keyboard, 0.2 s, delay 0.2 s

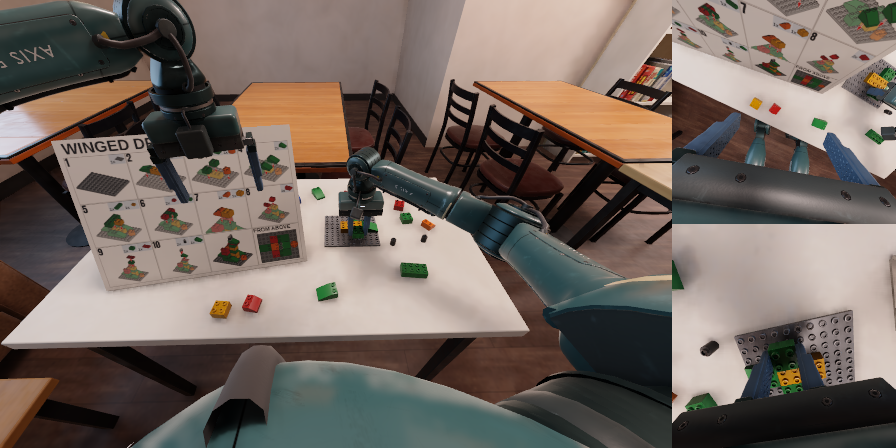R 63 469 467, 0 100 -1, -100 0 -2, 30. L -193 226 326, 0 100 0, 96 0 28, 110. Base. Head -16 44. Camera 503, 0 69 72, 100 0 0

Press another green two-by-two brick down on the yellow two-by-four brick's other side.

R> f3 s1 x30
